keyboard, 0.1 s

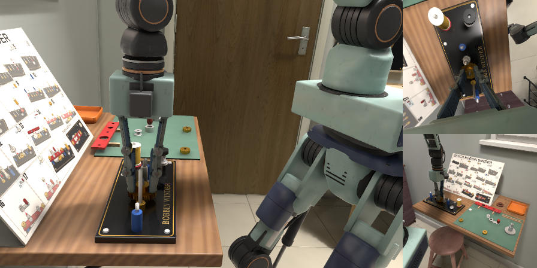R -82 284 515, 0 100 0, 100 0 8, 23. Base. Camera 1137, 3 35 94, 100 -7 0

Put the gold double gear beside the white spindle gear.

> x4
